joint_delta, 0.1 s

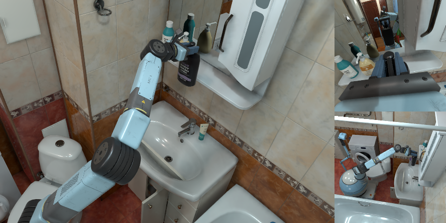R joints 48 38 93 79 -101 46 -117, 969 35 1136, 98 -5 -20, -5 -100 0, 27. Camera 106 -637 1780, 54 48 -69, 72 -68 9

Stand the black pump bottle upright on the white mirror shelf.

R426519466409521498431473
